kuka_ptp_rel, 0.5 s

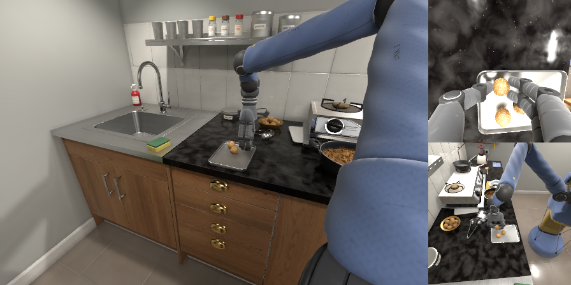R joints -13 130 -4 99 -69 40 -4, 576 -704 39, -11 7 -99, -36 93 10, 27, tips 0 -24 176, 15 26 178, -15 25 178. Torso joints 415. Base. Head -43 26. Camera 121 -71 422, 66 -61 -44, -68 -73 0

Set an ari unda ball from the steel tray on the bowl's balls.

PTP_REL {A1 -0.60, A2 1.17, A3 2.92, A4 -6.09, A5 -1.71, A6 -0.14, A7 11.72}
GRIP(12.2)
